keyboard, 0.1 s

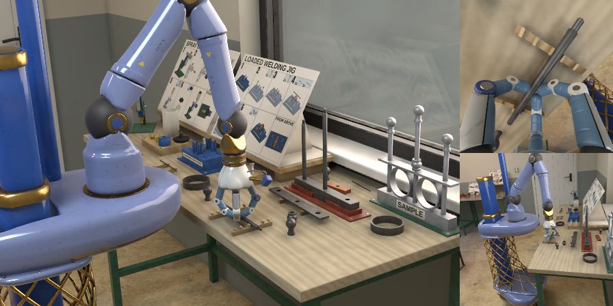R -15 698 1594, 0 100 -1, -87 0 -50, 12, tips 0 -19 133, 7 5 134, -11 7 133. Base. Camera 710, -2 31 95, 100 5 0

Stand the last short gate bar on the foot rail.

> x10 thumb 0 5 -2 index -4 -3 -5 middle 7 -3 -4
